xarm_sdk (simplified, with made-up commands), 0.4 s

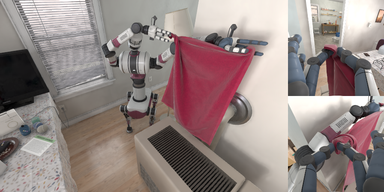R 450 337 1431, 9 98 -17, 100 -9 1, 0, tips 0 -10 144, 23 78 145, 0 5 147, -23 78 145. L 791 681 1431, 93 37 6, 37 -93 0, 0, tips 0 9 144, 23 -77 145, 0 -4 147, -23 -78 145. Camera 1455 346 1615, -80 -16 -57, -18 98 -3
right.set_servo_cartesian([449.8, 336.6, 1431.3, 177.5, -80.3, 87.6])
right.set_gripper_position(0)
right.move_thumb(0.0, -10.1, 143.6)
right.move_index(23.0, 78.0, 145.3)
right.move_middle(0.0, 5.5, 147.5)
right.move_ring(-23.0, 78.0, 145.3)
left.set_servo_cartesian([790.8, 681.3, 1430.7, -3.1, -86.8, -154.9])
left.set_gripper_position(0)
left.move_thumb(0.0, 9.1, 144.3)
left.move_index(23.0, -77.4, 145.0)
left.move_middle(0.0, -4.0, 147.3)
left.move_ring(-23.0, -78.1, 144.8)

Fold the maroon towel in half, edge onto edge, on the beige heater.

right.set_servo_cartesian([471.8, 312.9, 1411.8, 177.8, -80.3, 86.6])
right.move_thumb(0.0, 17.0, 127.3)
right.move_index(23.0, 77.9, 145.3)
right.move_middle(0.0, -38.4, 111.7)
right.move_ring(-23.0, 77.9, 145.4)
left.set_servo_cartesian([814.6, 659.5, 1409.4, 2.1, -85.2, -166.0])
left.move_thumb(0.0, -20.1, 126.1)
left.move_index(23.0, -77.5, 145.0)
left.move_middle(0.0, 40.0, 111.2)
left.move_ring(-23.0, -78.5, 144.9)
